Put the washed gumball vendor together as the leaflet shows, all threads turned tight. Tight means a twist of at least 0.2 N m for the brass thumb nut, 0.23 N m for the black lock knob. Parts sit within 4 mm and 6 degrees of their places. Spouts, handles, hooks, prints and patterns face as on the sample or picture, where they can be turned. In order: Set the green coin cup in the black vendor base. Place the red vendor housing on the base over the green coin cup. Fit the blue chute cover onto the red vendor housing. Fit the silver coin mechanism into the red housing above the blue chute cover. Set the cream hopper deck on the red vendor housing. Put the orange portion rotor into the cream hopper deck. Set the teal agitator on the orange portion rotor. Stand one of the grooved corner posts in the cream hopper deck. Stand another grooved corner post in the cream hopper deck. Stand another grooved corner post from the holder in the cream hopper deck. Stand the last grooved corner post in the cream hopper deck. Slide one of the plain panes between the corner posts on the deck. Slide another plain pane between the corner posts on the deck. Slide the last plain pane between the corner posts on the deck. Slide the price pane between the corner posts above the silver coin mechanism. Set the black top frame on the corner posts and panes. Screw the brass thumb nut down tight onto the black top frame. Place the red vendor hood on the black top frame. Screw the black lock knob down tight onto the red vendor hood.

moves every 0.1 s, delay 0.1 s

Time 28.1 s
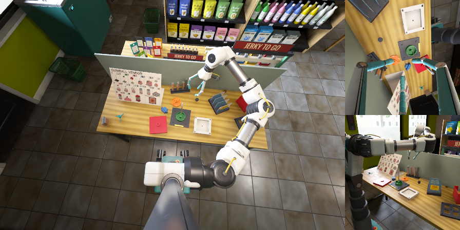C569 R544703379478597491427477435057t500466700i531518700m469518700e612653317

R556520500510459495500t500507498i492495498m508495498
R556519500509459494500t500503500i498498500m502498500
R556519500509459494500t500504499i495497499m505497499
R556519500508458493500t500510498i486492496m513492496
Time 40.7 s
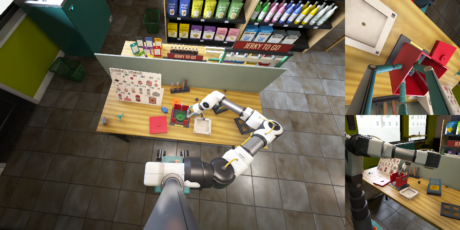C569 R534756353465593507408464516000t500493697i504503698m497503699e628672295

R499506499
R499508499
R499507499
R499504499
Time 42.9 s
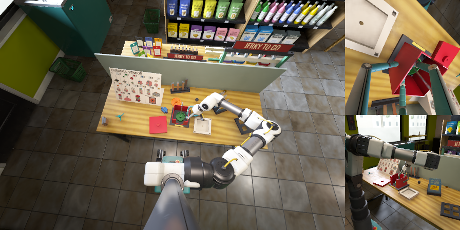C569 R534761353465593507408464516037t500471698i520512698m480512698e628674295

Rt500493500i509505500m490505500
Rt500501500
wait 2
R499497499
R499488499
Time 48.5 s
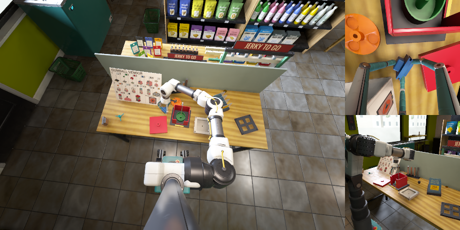C569 R483775375491599490432486428051t500471700i529517699m471517700e563682336

Rt500520494i471483491m528483491
Rt500527491i464480486m536479486
hold
R499494499
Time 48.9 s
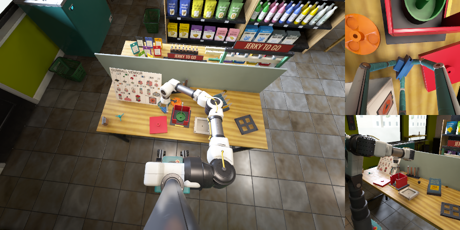C569 R483775374491599490432486428046t500474699i527516699m473515699e563682336

R500484498501498500500i466480487
R502470496502490501500m535481486
R505457492503480501500
R509449488504470502500
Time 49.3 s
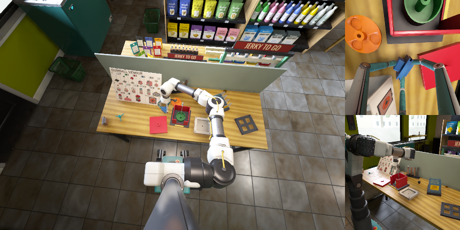C569 R484770374491599490435487426046t500474698i526516699m473516699e565679336

R511446486505463502500
R512447485506460502500
R511449484506458501500
R511455484505458500500
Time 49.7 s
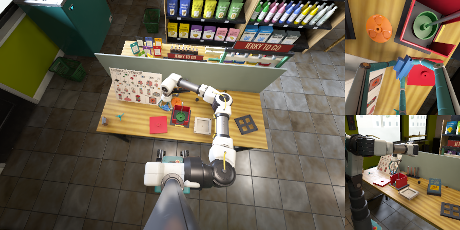C569 R487755371491599493465490407046t500474698i527516699m473516699e573669337

R512463484505458500500
R512474484505458500500
R512484484505458500500t500524492i465481486e515488496
R511492484505458499500e516491495
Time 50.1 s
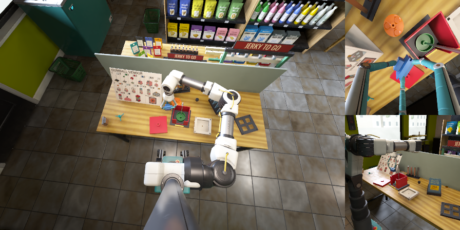C569 R492739365494600497523498403046t500474698i527516699m473516699e580661336

R511495485504458499500e515494495
R512496484504458499500e514495495
R512497484504458498500
R512496484504458498500
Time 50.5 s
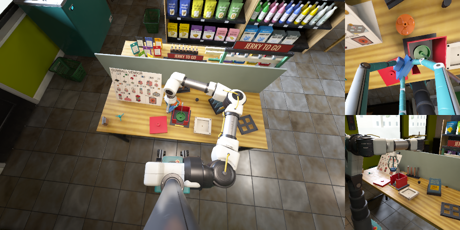C569 R497737360495600500569503428046t500474698i527516699m473516699e585659334

R511496485504458498500
R511496485503458497500
R512496484503458497500
R512497484503457497500
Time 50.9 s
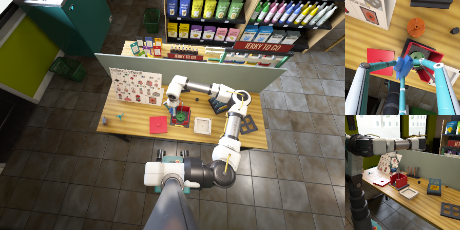C569 R501736355497600503596504473046t500474698i527516699m473516699e589657332

R512498484503457496500
R512500484503458496500t500523493i464481486m536481486
R511501484503458495500e513494494
R511502484503458495500e512493494
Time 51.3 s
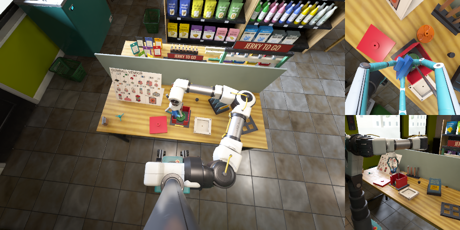C569 R505735350499600506598500520046t500474698i527516699m473516699e593655330

R511502485503458495500e511493494
R511503484502458495500
R512503484502458494500
R511504485502460494500
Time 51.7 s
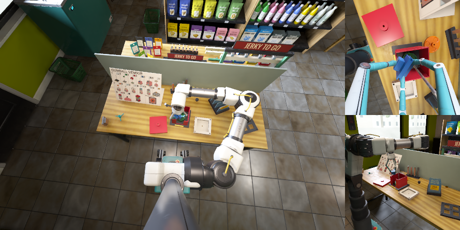C569 R510737344501599510570492571046t500474698i527516699m473516699e597653328

R510506486501462494500
R508508488501469495500
R506510492501478496500i464482486m536482486
R503510494500488498500
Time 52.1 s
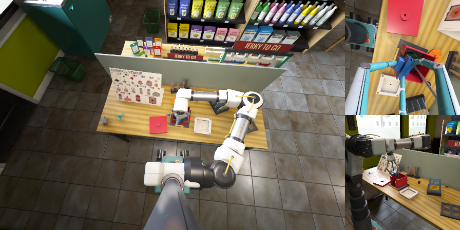C569 R514739340502599513529487595046t500474698i527516699m473516699e600652327

R501507497500494499500
hold
hold
hold
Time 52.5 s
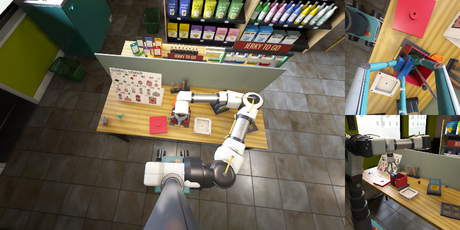C569 R515742339502599513518486597046t500475698i527516699m473516699e600653326

R499500499500500500500
R499501498499499500500
R499504498
R499507499
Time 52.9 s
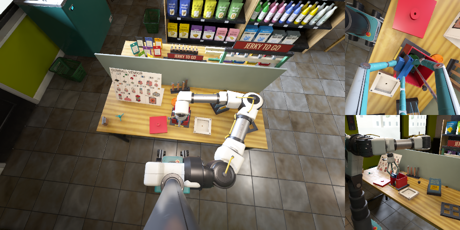C569 R515743338502599513517487598046t500475698i527516699m473516699e600654326

R499508499
R499507499
R499505498
hold
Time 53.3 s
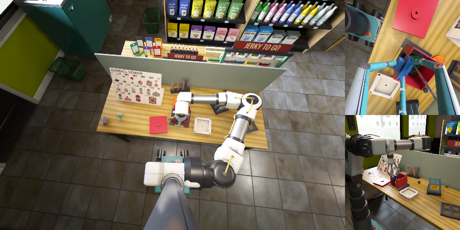C569 R515745338502599513517487598046t500475698i527516699m473516699e600655326

R499500499
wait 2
R499506499i464483487m537483486
R499513499500500501500
R499521499e502510498
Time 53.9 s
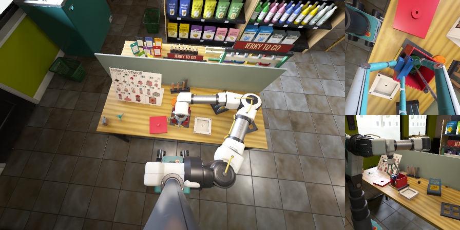C569 R515746338502599513517487598046t500475698i527516699m473516699e600656327

R499525499e501511499
R499527499
R499528499
R499526499
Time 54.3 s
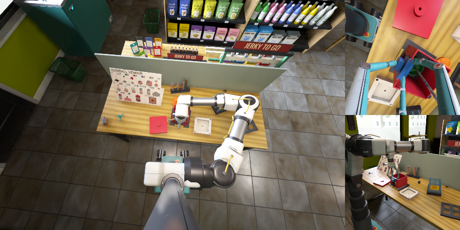C569 R515756338501599512517488598046t500475698i527516699m473516699e600660327

R499524499
R499520499t500522494i463483486
R500517499
R500512499
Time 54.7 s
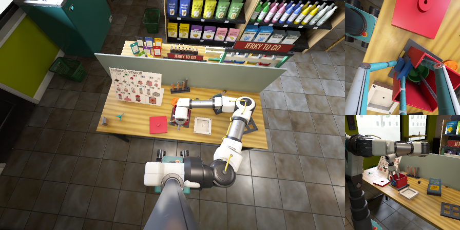C569 R515765338501599512517488598046t500475698i527517699m473516699e598665327

R499509499
R499505499
R499503499
hold
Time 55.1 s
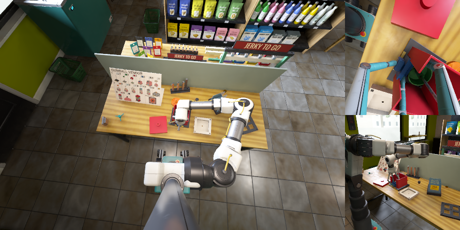C569 R515769338501599512517488598046t500475698i527517699m473516699e598668327

hold
Rt500511498i481491495m519491495
Rt500499500i500500501m500500501
Ri501500500m499500500
Rt500499500i501501500m499501500
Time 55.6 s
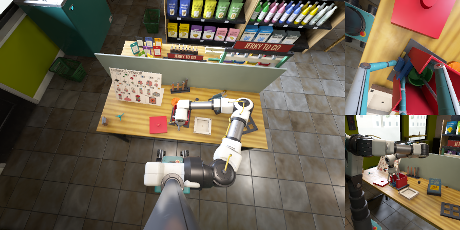C569 R515769338501599513517487598048t500474698i527517699m473517699e598668327

Rt500499500i501501500m499501500
Rt500498500i502501500m498501500
Rt500497500i503501500m497501500
hold
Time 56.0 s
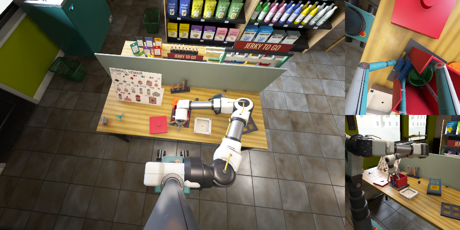C569 R515770338501599512517487598054t500471698i530519699m470519700e598668327

Ri499500500
Ri498499500
hold
R499498499
R499493499m498501500
R499485499
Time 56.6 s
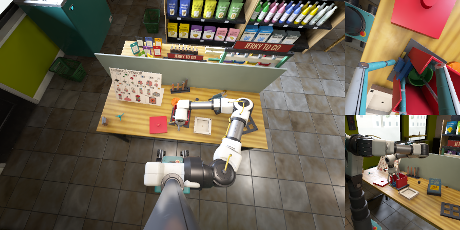C569 R515769338501599512517488598055t500469698i529518699m469519700e598668327

R499474500
R499462500m501499500
R499453499t500497500m502498500
R499450499t500496501i501500500
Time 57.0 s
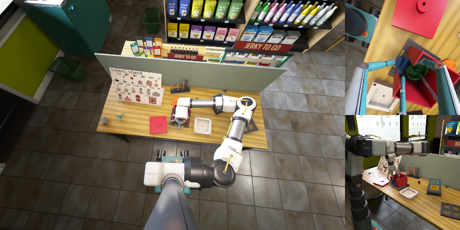C569 R515760339501599513517487598056t500469698i529518699m468519700e599664326

R499455498
R499465499t500498501
R499478499
R499489500
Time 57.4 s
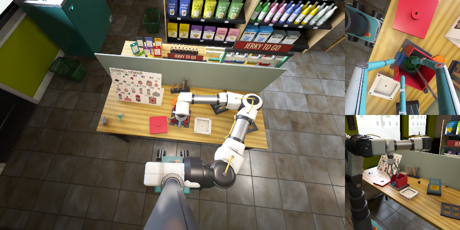C569 R515745338501599513517487598058t500465700i530518699m469518700e601655326

R499496499
hold
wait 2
B500505500
B500515500
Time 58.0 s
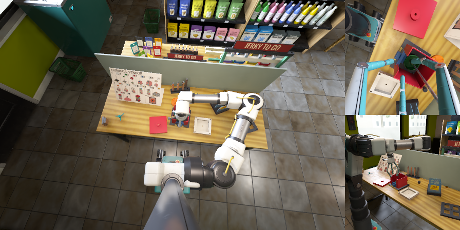C569 R515743338501599512517488598058t500465700i530518699m469518700e601654326

B499526500
B499536500
B499545500
B499553499
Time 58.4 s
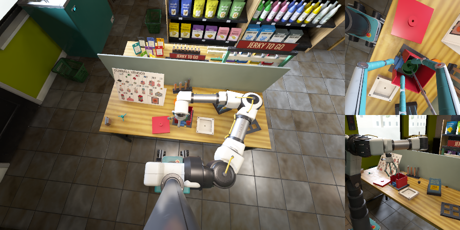C569 R512743338501599512517488598058t500465700i530518699m469518700e595654327

B499558499
B499562500
B499565500
B498566499
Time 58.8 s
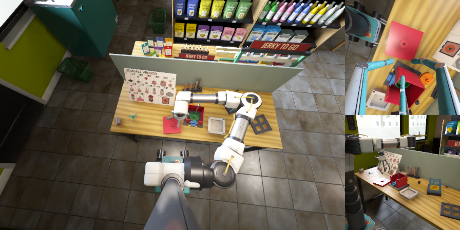C569 R513743338501599512517487598058t500465700i530518699m469518700e594654327

B498566499
B499564500
B499561500
B499555500
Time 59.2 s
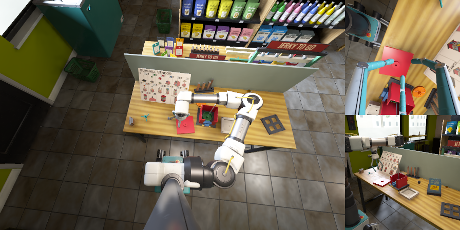C569 R515743338501599513517487598058t500465700i530518699m469518700e597654327

B499548500
B499540500
B499531500
B500521500
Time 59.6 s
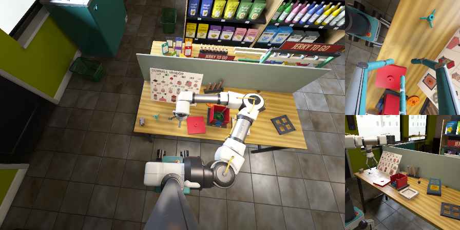C569 R517743338501599512517487598058t500465700i530518699m469518700e604654325

B500511500
hold
hold
hold
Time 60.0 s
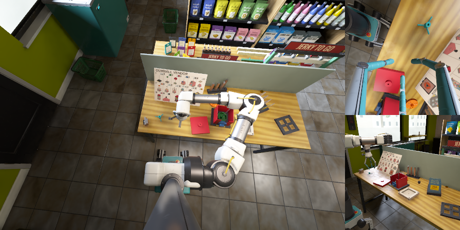C569 R518743338502599512517487598058t500465700i530518699m469518700e605654325

hold
hold
hold
hold
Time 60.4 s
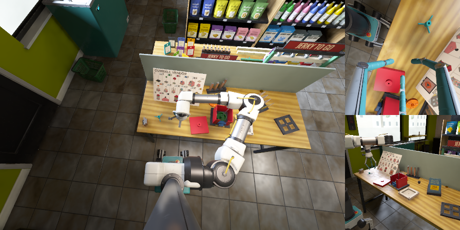C569 R516743338501599512517488598058t500465700i530518699m469518700e601654326

hold
hold
R498499499500501500500
R490500500500504500500t500494500i506502500m495503500
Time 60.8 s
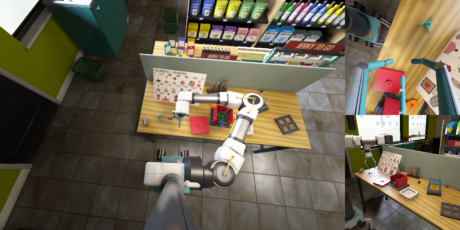C569 R515743338501599512517488598058t500465700i530518699m469518700e601654326

R479502501499509501500t500492500i508504500m493504500
R463505502499517502500
R451507503498523503500i503502500
R440509504498528503500
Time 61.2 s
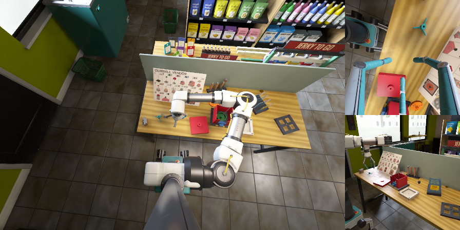C569 R507745339501599511531489594073t500457700i537522699m463522700e595656330

R434510504498531503500
R430510504498533503500
R429510504498534503500
R430510505498534503500
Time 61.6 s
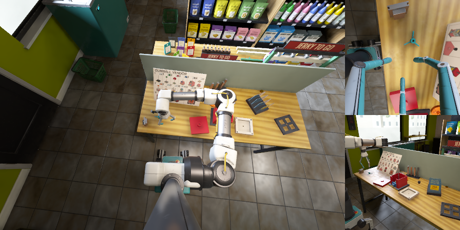C569 R484748341502600507565494576074t500457700i538522699m463522700e573662338

R430510505498534503500
R430511504498534503500
R431510504498533502500
R438510504498530502500
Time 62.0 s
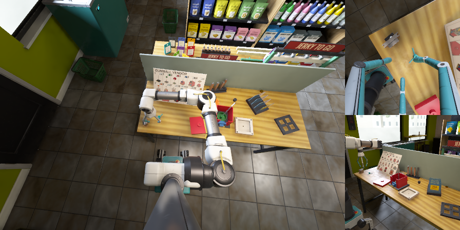C569 R459753343501600503591498542074t500457700i538522699m463522700e549669340

R447510503498526501500
R462512502499519501500
R475512501500512501500
R487509500
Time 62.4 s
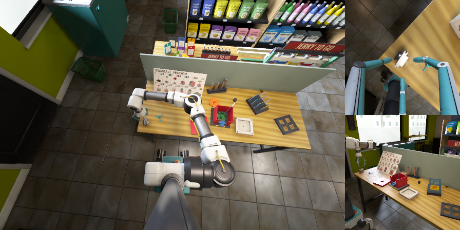C569 R442757344501600499599499513074t500457700i538522699m463522700e530674337

hold
R498501500
hold
hold
R500499499500501500500
